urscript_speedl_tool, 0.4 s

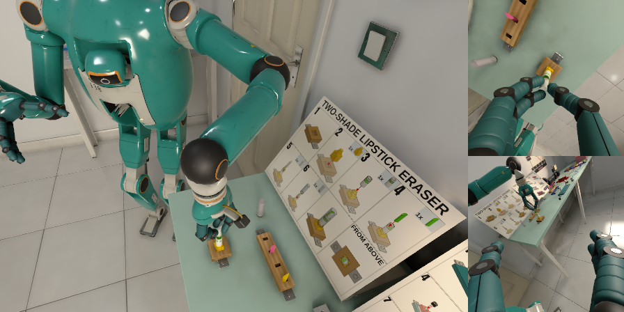R -466 401 494, 81 32 -48, -58 41 -70, 126, tips 0 -75 146, 12 74 147, -12 74 147. L -20 504 305, 7 99 10, -64 13 -76, 2, tips 0 10 146, 12 -10 148, -12 -7 146. Base. Camera 615, 2 68 73, 100 -4 0

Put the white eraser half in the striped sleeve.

speedl(in_tool([0.000, 0.000, 0.000, 0.00, 0.00, 0.00]), a=5) # right
rq_move(0) # right
set_thumb([0.000, 0.000, 0.000]) # right
set_index([0.000, 0.000, 0.000]) # right
set_middle([0.000, 0.000, 0.000]) # right
speedl(in_tool([-0.005, -0.002, 0.025, -0.03, 0.07, -0.05]), a=5) # left
rq_move(255) # left
set_thumb([0.000, 0.000, 0.000]) # left
set_index([0.000, 0.000, 0.000]) # left
set_middle([0.000, 0.000, 0.000]) # left
set_base([0.000, 0.000, 0.000])
